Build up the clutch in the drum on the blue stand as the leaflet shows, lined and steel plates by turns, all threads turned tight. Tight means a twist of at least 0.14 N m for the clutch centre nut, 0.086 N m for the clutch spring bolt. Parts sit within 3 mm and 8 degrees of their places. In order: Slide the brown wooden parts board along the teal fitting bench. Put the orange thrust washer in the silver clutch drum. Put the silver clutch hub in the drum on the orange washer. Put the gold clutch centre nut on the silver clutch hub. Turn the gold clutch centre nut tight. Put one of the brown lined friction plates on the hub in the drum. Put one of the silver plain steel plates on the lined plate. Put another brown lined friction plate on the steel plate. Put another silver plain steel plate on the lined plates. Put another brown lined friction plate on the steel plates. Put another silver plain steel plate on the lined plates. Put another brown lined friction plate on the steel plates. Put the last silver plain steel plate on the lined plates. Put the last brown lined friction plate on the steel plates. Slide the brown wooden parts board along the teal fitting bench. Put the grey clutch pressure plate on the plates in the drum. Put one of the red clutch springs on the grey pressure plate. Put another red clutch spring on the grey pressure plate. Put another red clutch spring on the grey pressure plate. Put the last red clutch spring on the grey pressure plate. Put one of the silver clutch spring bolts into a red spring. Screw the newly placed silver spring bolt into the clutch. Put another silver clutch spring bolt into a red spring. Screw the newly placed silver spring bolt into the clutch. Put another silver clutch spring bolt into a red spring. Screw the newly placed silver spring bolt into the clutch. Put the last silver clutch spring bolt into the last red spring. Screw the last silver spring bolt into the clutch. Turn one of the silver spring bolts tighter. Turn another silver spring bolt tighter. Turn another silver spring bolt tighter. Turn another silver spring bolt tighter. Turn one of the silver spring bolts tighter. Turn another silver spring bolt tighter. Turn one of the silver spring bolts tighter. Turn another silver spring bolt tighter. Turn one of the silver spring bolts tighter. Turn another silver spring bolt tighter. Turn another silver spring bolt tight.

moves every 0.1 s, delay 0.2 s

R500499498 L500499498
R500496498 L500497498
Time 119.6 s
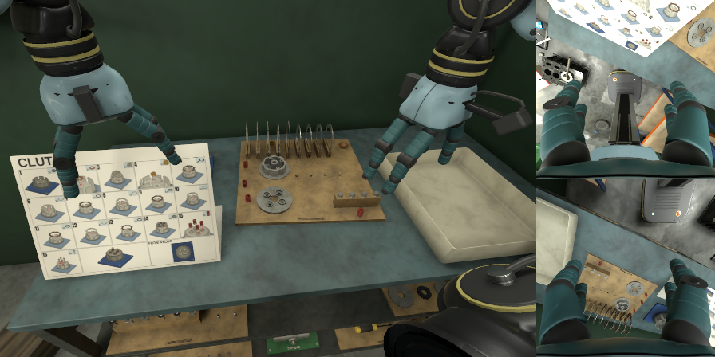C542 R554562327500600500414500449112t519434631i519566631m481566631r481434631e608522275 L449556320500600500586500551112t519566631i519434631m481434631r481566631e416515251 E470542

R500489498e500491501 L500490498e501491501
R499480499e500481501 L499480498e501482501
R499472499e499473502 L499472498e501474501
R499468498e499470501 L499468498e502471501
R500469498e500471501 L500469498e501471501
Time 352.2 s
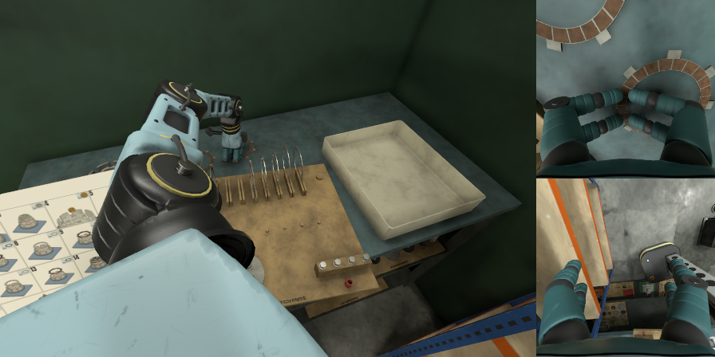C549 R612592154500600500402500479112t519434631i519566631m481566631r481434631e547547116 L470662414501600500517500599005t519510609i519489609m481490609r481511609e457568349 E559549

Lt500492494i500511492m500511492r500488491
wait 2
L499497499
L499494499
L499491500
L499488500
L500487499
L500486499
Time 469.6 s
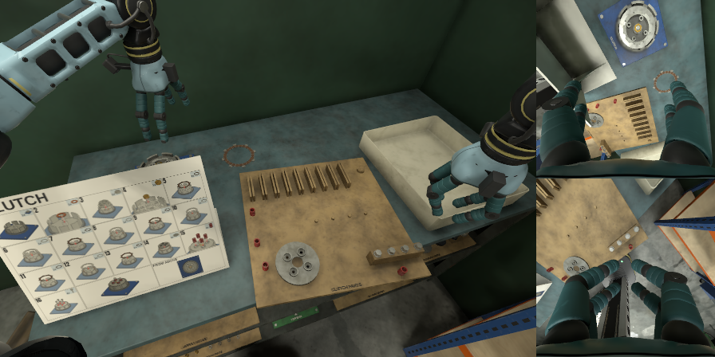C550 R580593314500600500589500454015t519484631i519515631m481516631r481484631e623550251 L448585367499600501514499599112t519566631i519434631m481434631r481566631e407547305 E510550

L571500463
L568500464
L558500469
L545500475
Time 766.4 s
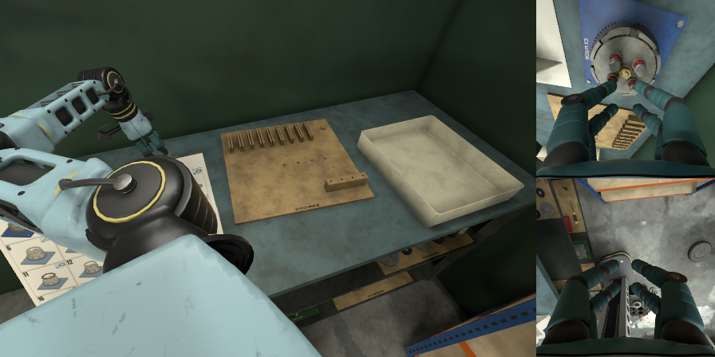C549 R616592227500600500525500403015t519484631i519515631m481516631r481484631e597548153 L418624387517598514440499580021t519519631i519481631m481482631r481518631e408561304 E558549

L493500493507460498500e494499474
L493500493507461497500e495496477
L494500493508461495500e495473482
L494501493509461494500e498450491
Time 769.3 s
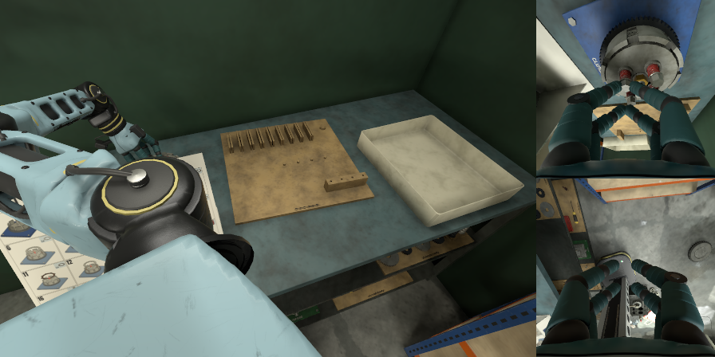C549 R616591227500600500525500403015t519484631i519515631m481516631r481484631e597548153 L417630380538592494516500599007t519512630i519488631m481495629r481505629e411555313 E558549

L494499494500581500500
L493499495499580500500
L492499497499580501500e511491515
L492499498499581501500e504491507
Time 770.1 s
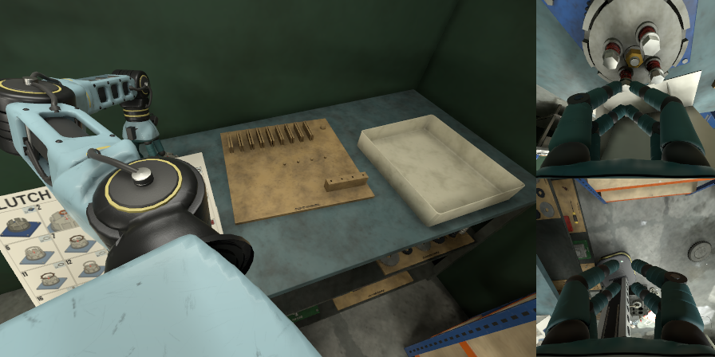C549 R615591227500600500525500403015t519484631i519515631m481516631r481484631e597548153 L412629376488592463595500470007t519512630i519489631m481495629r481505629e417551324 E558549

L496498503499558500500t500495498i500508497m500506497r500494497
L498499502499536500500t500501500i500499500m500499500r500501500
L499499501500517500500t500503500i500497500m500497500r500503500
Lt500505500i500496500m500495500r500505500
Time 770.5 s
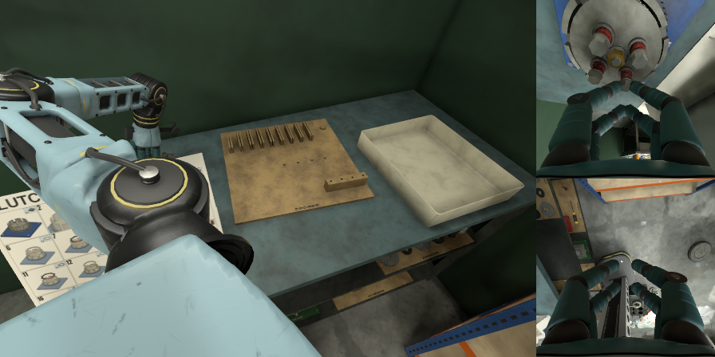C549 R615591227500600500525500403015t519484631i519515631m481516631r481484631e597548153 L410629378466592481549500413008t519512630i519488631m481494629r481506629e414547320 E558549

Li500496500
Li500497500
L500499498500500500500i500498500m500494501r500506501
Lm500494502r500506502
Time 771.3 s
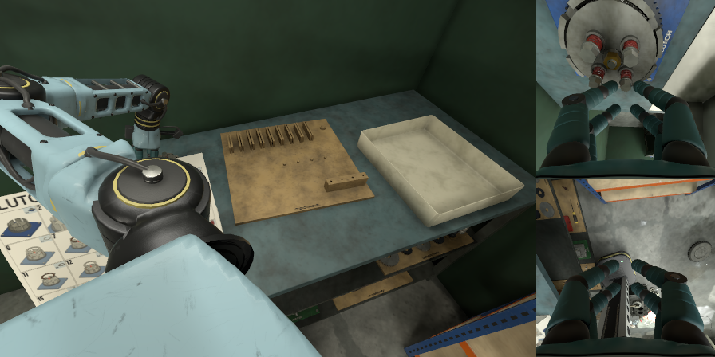C549 R616591227500600500525500403015t519484631i519515631m481516631r481484631e597548153 L410629379464592484541500409019t519518631i519482631m481484630r481516630e414547319 E558549

L503500495500444500500
L504500495500436500500e510514517
L505499495500432500500e508513513
L506499496500431500500e507513510
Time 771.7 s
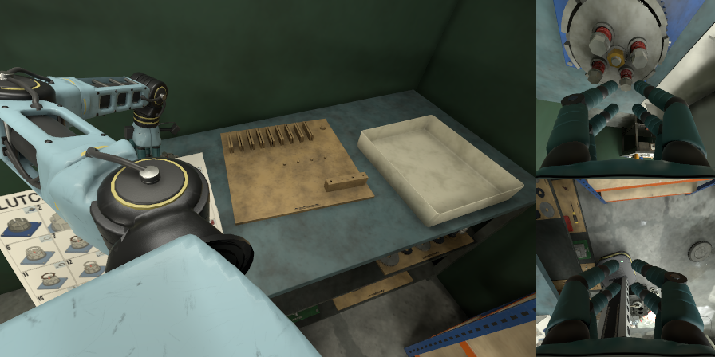C549 R616591227500600500525500403015t519484631i519515631m481516631r481484631e597548153 L411629377473592472573500431021t519518631i519482631m481482631r481518631e417550323 E558549

L506499497500431500500e504511505
L507499499500431500500e500511498
L507499500500431500500
L506499501500430500500
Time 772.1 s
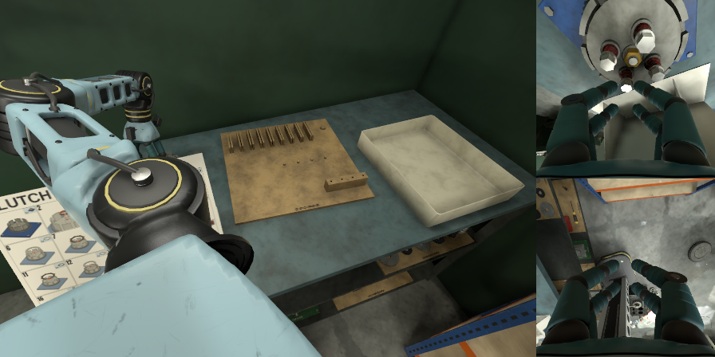C549 R615591227500600500525500403015t519484631i519515631m481516631r481484631e597548153 L413629376499592461600500498021t519518631i519481631m481482631r481518631e418554325 E558549

L505499502500430500500
L504499503500430499500
L503499504500430499500e481503467
L502499504501430499500e479500462
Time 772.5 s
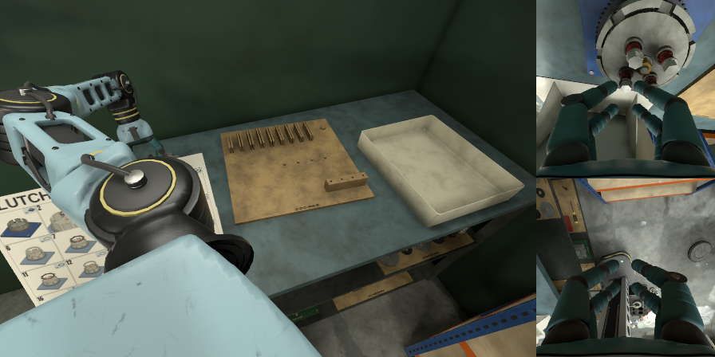C549 R616591227500600500525500403015t519484631i519515631m481516631r481484631e597548153 L416629377525592471575500566021t519518631i519481631m481482631r481518631e415555321 E558549

L501499505500430499500e481496458
Re500501500 L500498505501430500500t500495500i500505500m500505500r500496500e482492457
L499499505500430499500e485488459
Re500502501 L498499505501432499500t500495500i500505500m500505500r500495500e488483462
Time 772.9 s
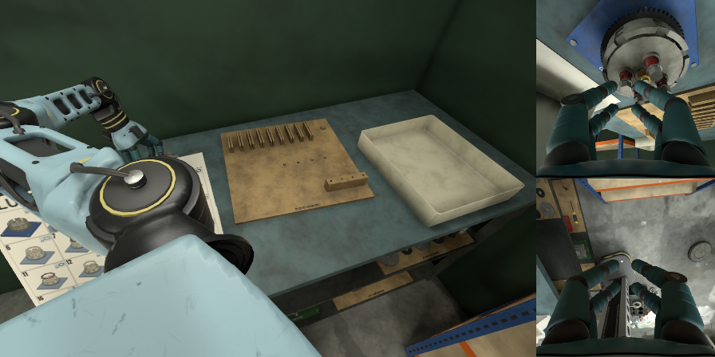C549 R616592227500600500525500403015t519484631i519515631m481516631r481484631e597548154 L417630380538592496510500600021t519518631i519481631m481482631r481517631e409555309 E558549

L499498503501449499500t500497500i500505500m500505500r500495500e493484474
L499498501501469499500t499500500i500501500m500505500r500495500
Lm500503500r500495500
Lm500500499r500495500
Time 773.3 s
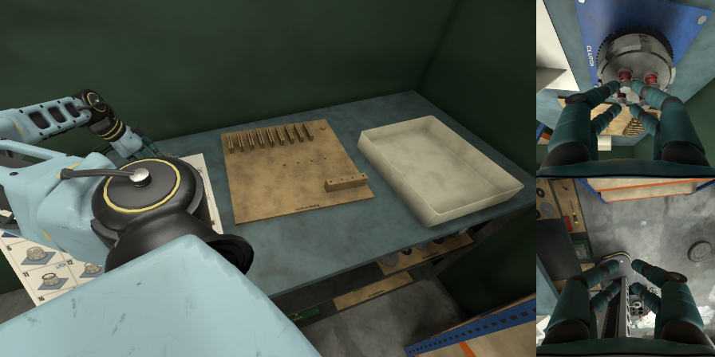C549 R616591227500600500525500403015t519484631i519515631m481516631r481484631e597548154 L417629382532592521447500585012t519514632i519486631m481486632r481512631e406549300 E558549

Li500499500m500498500r500495500
Lt500498500i500502500m500501500r500499500
L500499499t500493498i500510497m500510497r500493497
hold
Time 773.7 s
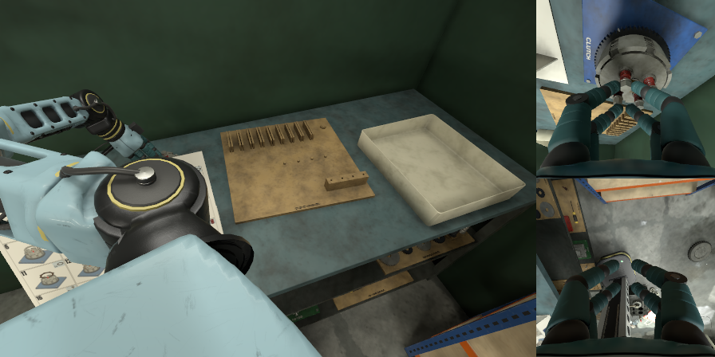C549 R616590227500600500525500403015t519484631i519515631m481516631r481484631e597548153 L416628382531592523440500580013t518514631i519486631m481488631r481506631e406548299 E558549

Lt500493497i500510496m500510496r500493496
Lt501492497i500511496m500509496r500492496
Lt500491497i500512495m500510496r500491496
L500499499500502500500t500491496i500514494m500512495r500490495
L501500497500518500500t500490496i500515493m500513494r500489494
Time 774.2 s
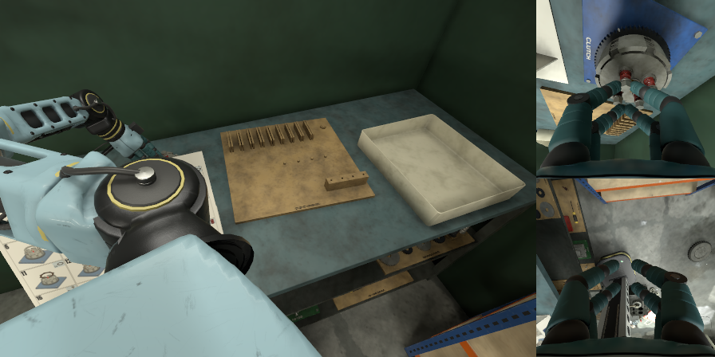C549 R616590227500600500525500403015t519484631i519515631m481516631r481484631e597548154 L417628382531592523440500580008t518512631i519488631m481493630r481505630e406548299 E558549

L501500496500536500500i500516493m500513494r500487494
L502500494500552500500t500489495i500518492m500514493r500486493
L501500493500561500500t500488495m500516492r500485492
L500500493500564500500t500487494i500520490m500517491r500484491
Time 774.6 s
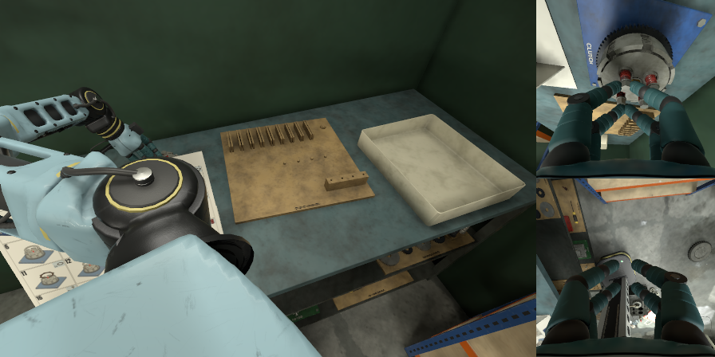C549 R616590227500600500525500403015t519484631i519515631m481516631r481484631e597548154 L417628381536592513466500594008t519512631i519488631m481494630r481505630e407551303 E558549

L499499493500565500500i500521490m500518490r500483490e517509538
L498499493500565500500t500486494i500522489m500519490r500482490e518508537
L497499493500563500500t500485493i500523488m500520488r500481488
L497499494500548500500i500524487m500521488r500480488
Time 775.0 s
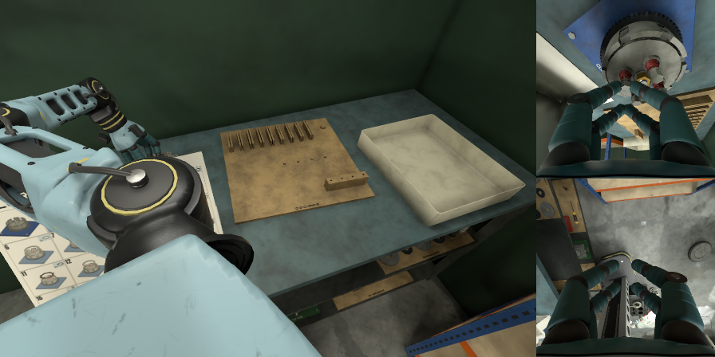C549 R616591227500600500525500403015t519484631i519515631m481516631r481484631e597548153 L417629379537592487533500595007t519512631i519488631m481494630r481505630e411555314 E558549

L498499496500529500500t499484492i500525486m500522487r500479487
Lt499483492i501527485m500523486r500478486
Li501528484m500524485r500477485
Lt499482491i501529483m500525484r500476484
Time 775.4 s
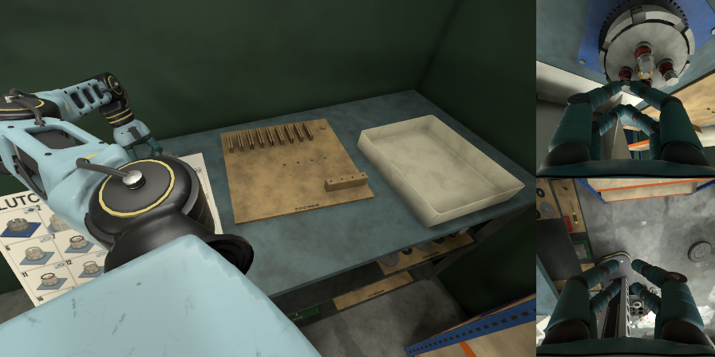C549 R615591226500600500525500403015t519484631i519515631m481516631r481484631e597548153 L416629377529592474568500574007t519511630i519488631m481494630r481504630e415555320 E558549

Lt499481490i501530482m500526483r500475483
L500499498500501500500t499480490i501531481m500527482r500474482
L499499498500505500500i501532480m500528481r500473481
L499499497500510500500t499479489i501533479m500529480r500472480
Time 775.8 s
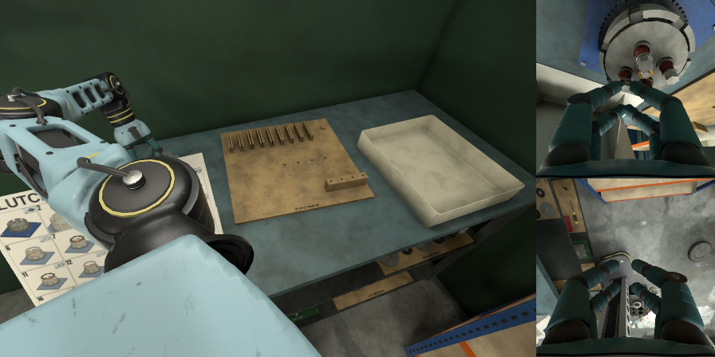C549 R615591226500600500525500403015t519484631i519515631m481516631r481484631e597548153 L416629377529592473569500572007t519511630i519488631m481494630r481504630e415555320 E558549

L498499497500514500500i501534478m500530479r500471479
L498499497500516500500t499478488i501534477m500531478r500470478
L499499497500513500500t499477488i501535477
L499499498
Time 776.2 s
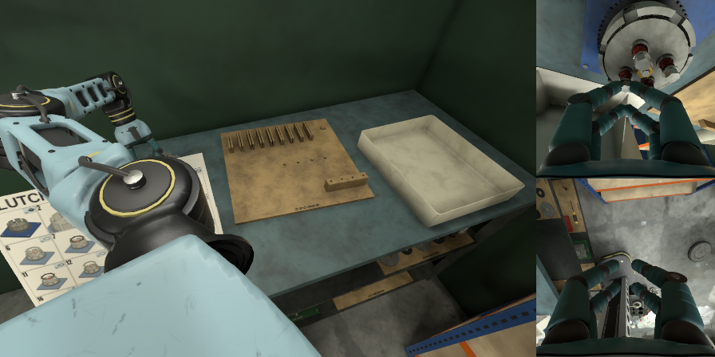C549 R615591226500600500525500403015t519484631i519515631m481516631r481484631e597548153 L416629377525592470577500564007t519511630i519489631m481494630r481504630e416555322 E558549

Li501535477
Li501535477
Li501535477
Li501535477
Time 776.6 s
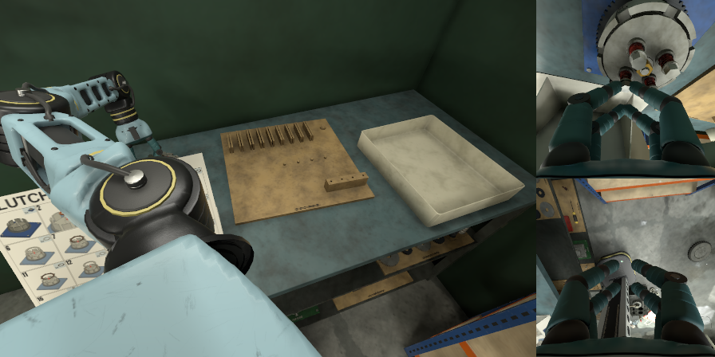C549 R615591226500600500525500403015t519484631i519515631m481516631r481484631e597548153 L416629377523592468581500558006t519511630i519489631m481494630r481504630e416555323 E558549

L499499498500501500500i501535477
L499499498500506500500i501535477
L498499497500512500500i502535477
L498499497501517500500i502535477
L498499497501520500500i502535477
L498499497500516500500i502535476
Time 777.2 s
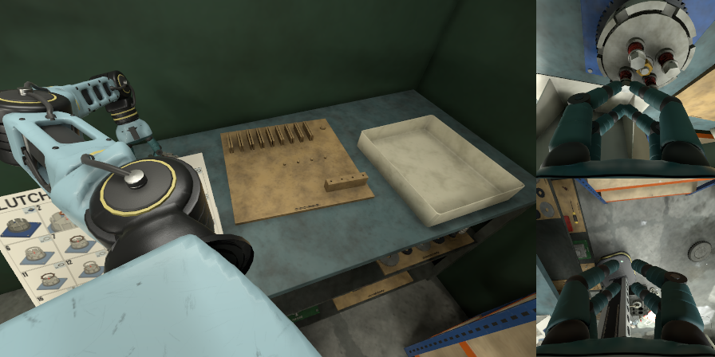C549 R615591226500600500525500403015t519484631i519515631m481516631r481484631e597548153 L415629377521592466585500552006t519511630i519489631m481494630r481504630e417555324 E558549

Li502535476
Li502535476
Li502535476
Li502535476
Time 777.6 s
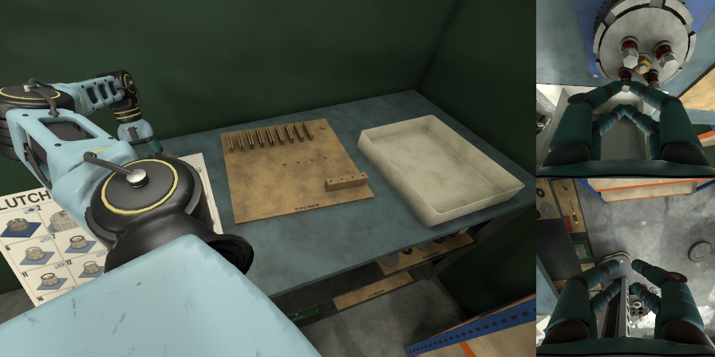C549 R615591226500600500525500403015t519484631i519515631m481516631r481484631e597548153 L415629376515592464592500539006t519511630i519489631m481494630r481504630e418554324 E558549

Li502535476
Li502535476
L499499498500504500500i502535476
L499499498500507500500i502535476
L499499498500507500500i502535476
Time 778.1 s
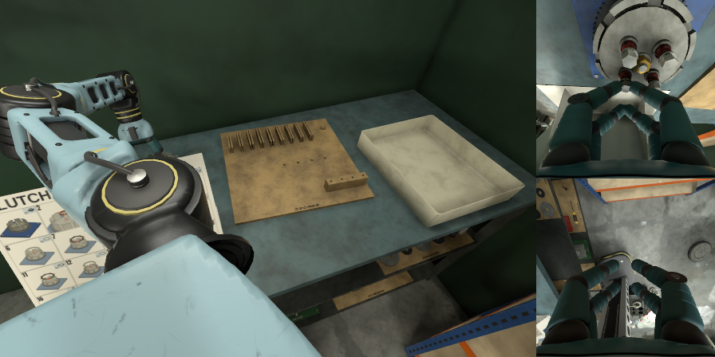C549 R615591226500600500525500403015t519484631i519515631m481516631r481484631e597548153 L415629376515592464593500537006t519511630i519489631m481494630r481504630e418554325 E558549

Li502535476
Li502535476
Li502535476
Lt499478488i502535476
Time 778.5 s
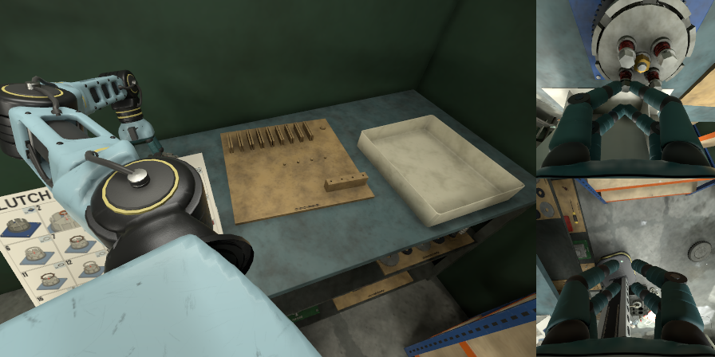C549 R615591226500600500525500403015t519484631i519515631m481516631r481484631e597548153 L415629376513592463595500532006t519511630i519489631m481494630r481504630e418554325 E558549

Li502535476
Lt500482491i502530482m500526483r500475483
Lt500493497i501512495m500511495r500490495
L499498498t500501500i500499500m500499500r500501500
Lt500503500i500497500m500497500r500503500
Lt500504500i500495500m500495500r500504500
Lt499506500i500493500m500491500r500510500
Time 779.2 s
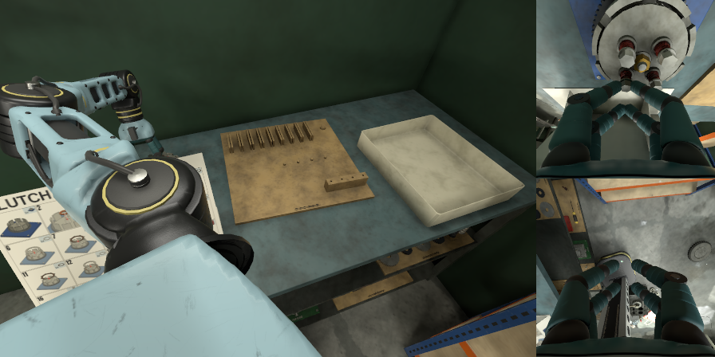C549 R615591226500600500525500403015t519484631i519515631m481516631r481484631e597548153 L415629376513592463595500532011t519514631i519487631m481492630r481506630e418554325 E558549

L500498499t499507500i500495500m500491501r500510501
L500490501501498500500t500503501r500509501e498501498
L499480505501495500500t500500501
L496482516501485500500t500498500m500498500
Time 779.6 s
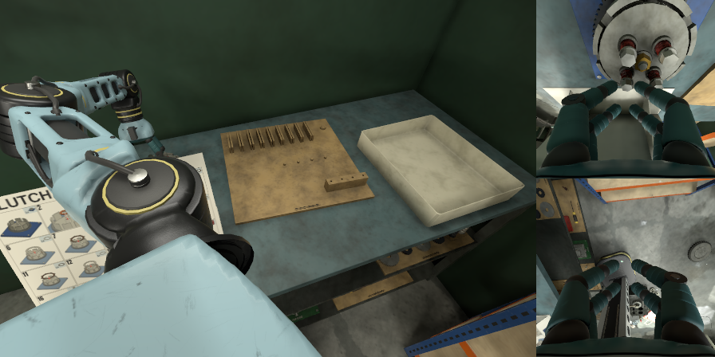C549 R616591227500600500525500403015t519484631i519515631m481516631r481484631e597548153 L415629377513592463595500532023t518521631i519481631m481484631r481515631e418554325 E558549

L493491527500476500500m500498500
L493506527500476500500r500501500
L495516521500482500500
L497515512i500501500
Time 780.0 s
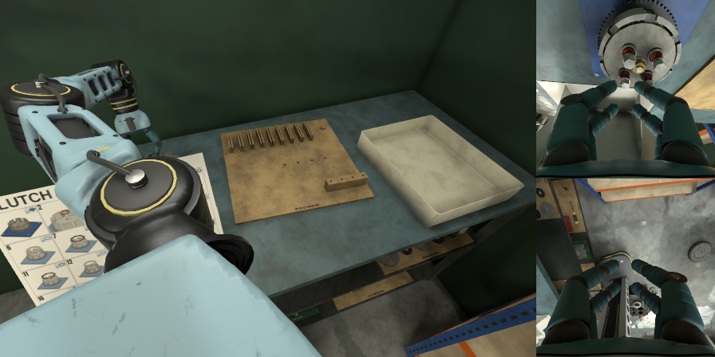C549 R616591227500600500525500403015t519484631i519515631m481516631r481484631e597548154 L413625383520592466587500549021t518519631i519481631m481482631r481518631e423556331 E558549

hold
hold
hold
hold
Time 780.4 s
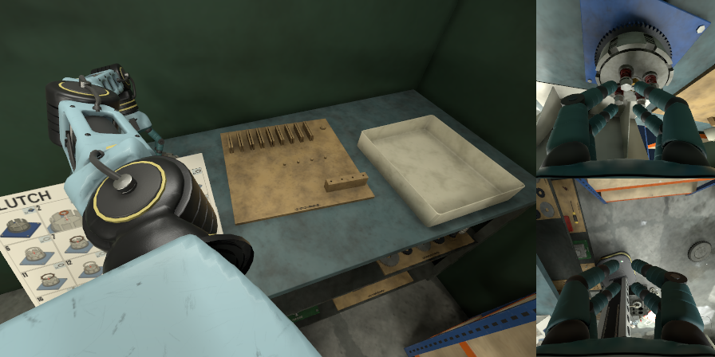C549 R615591226500600500525500403015t519484631i519515631m481516631r481484631e597548153 L413629386523592468583500556021t518518631i519482631m481481631r481518631e427558335 E558549

hold
L500500500t500496500i500505500m500505500r500496500
Lr500495500
L499500499500501500500t500495500i500505500m500505500
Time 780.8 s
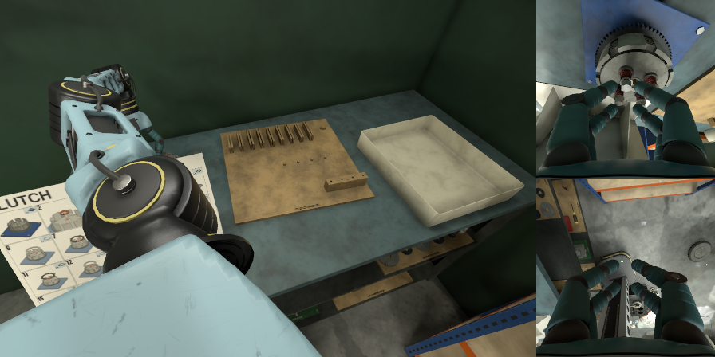C549 R616591227500600500525500403015t519484631i519515631m481516631r481484631e597548153 L413629386522592468583500556019t518518631i519482631m481482631r481518631e428558335 E558549

Lt500495500i500505500m500501500r500495500
L500499499t500501500i500505500r500495500
Lt500501500i500501500
Lr500495500
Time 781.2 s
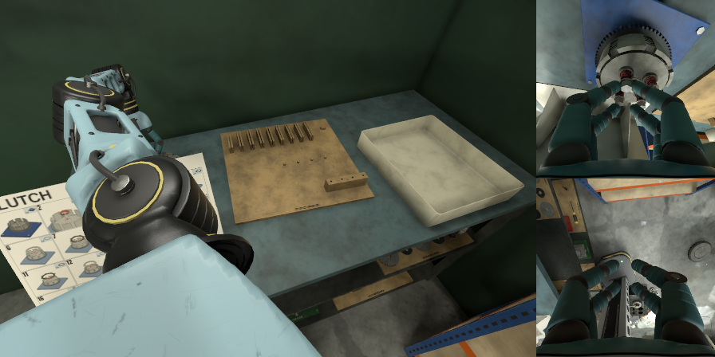C549 R616591227500600500525500403015t519484631i519515631m481516631r481484631e597548153 L412630386522592468583500556011t518514631i519487632m481484631r481512631e428559336 E558549

Li500500499r500495500
Lr500495500
Lt500499500i500503499m500502500r500499500
Lt500494498i500511497m500509497r500494497
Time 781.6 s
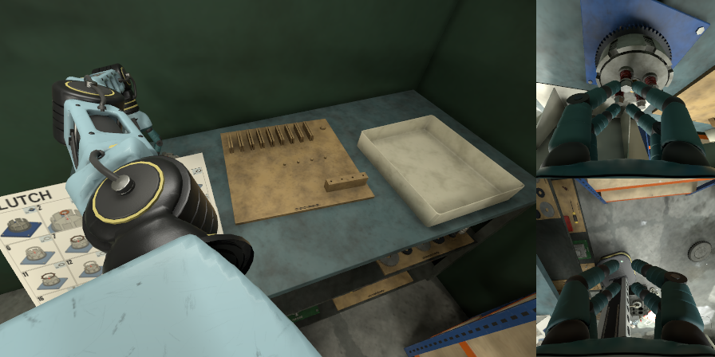C549 R616591227500600500525500403015t519484631i519515631m481516631r481484631e597548153 L413629386522592467583500556013t518515631i519486631m481485631r481507631e428559336 E558549

hold
Lt500494498i500510497m500508497r500494497
Lt500494498i500511496m500506498r500495498
Lt500493498i500512495m500507497r500494497
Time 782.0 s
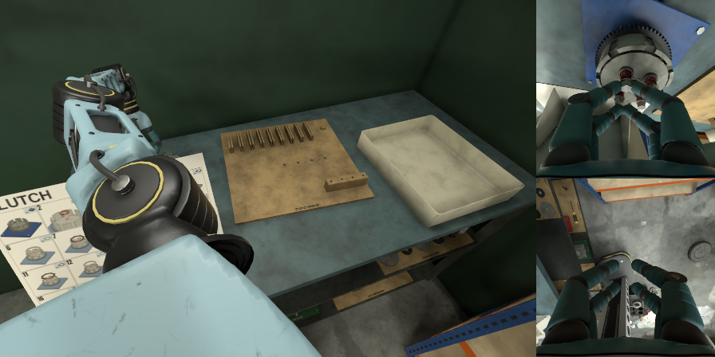C549 R616591227500600500525500403015t519484631i519515631m481516631r481484631e597548153 L413629386522592467583500556008t518513631i519488631m481491629r481503629e428559336 E558549

Lt500493497i500513494m500508496r500493496
Lt500492497i500515494m500509496r500492496
Lt500491497i500516493m500510496r500491495
L500500499500503500500t500491496i500517492m500511495r500490494
L499500499500508500500t500490496i500518492m500512495r500488494
L499500498500513500500
L498500498500516500500t500489495i500521490m500514493r500486493
L498500498500515500500t500488495i500522489m500515492r500485492
Lt500487494i500523488m500517491r500484490
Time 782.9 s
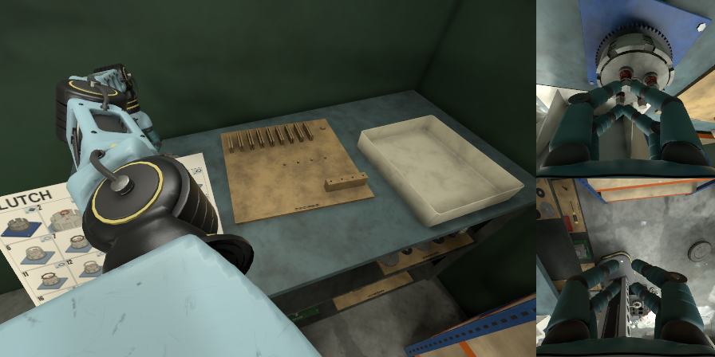C549 R616591227500600500525500403015t519484631i519515631m481516631r481484631e597548153 L412630386519592466587500549008t518513630i519489631m481491629r481503629e429559337 E558549

Lt500486494m500518491r500483490
Li500525487m500519490r500482489
Lt500485493i500526485m500520489r500481488
Lt500484492i500527484m500521488r500480487
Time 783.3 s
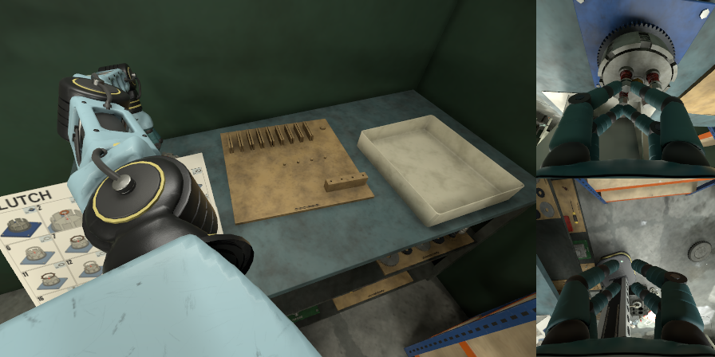C549 R615591227500600500525500403015t519484631i519515631m481516631r481484631e597548153 L412630386515592464592500539007t518512630i519489631m481492629r481502629e430558337 E558549

Lt500483492i500528483m500522487r500479486
L500499499501503500500
L499499499501508500500t500482491i500530482m500524485r500477484
L499499499500513500500t500481491i500531481m500525485
L498499499500517500500t500481490i500532480m500526484r500476483
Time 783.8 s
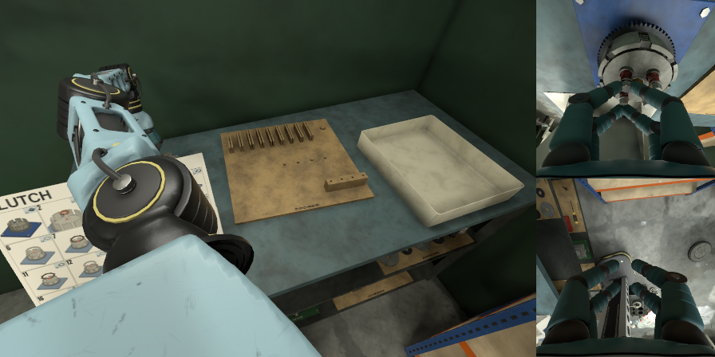C549 R616591227500600500525500403015t519484631i519515631m481516631r481484631e597548153 L412630386513592463594500535007t518512630i519489631m481492629r481502629e429558337 E558549

L498499499500518500500t500480490i500533479m500527483r500475482
L498499499500519500500t500481491i500530481m500524485r500477484
L498499499500516499500t500484493i500528484m500521488r500480487
L499499499t500482491i500530481m500524485r500477484
